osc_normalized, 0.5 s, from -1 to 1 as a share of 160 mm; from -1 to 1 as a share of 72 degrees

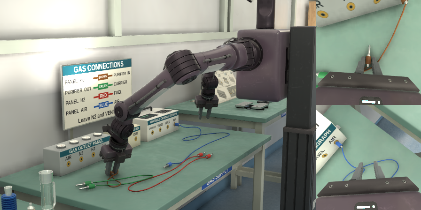R 467 -318 838, 29 -31 -91, -72 -69 0, 31. L 487 445 756, 39 -17 -91, -41 -91 0, 20. Base. Camera -529 1766 1307, 51 -84 -17, -85 -52 0

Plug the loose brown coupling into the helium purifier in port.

[0.000, 0.000, 0.000, 0.000, 0.000, 0.000, 0.43, -0.002, 0.001, 0.085, 0.000, 0.000, 0.000, 1.00, 0.000, 0.000, 0.000]
